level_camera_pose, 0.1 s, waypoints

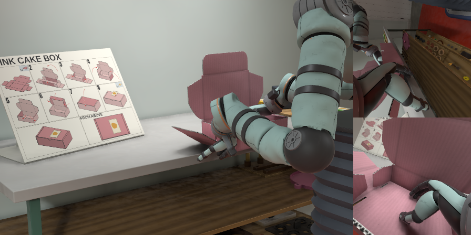R 182 368 1559, -42 86 -29, -68 -8 73, 46, tips 13 11 104, 18 69 106, 4 71 105. L 85 379 1369, -57 70 42, -67 -11 -74, 71, tips 12 3 104, 18 -81 105, 6 -81 105. Base. Camera 385, 0 20 98, 100 2 0
R546592640458586471432492573046t500500500i500500500m500500500 L521595592443570542433489426071t500500500i500500500m500500500 B500500500

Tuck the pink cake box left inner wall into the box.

R546594640458586471432491573054t488492499m500499501 L522590598466583545424504435071i499500500m498500500
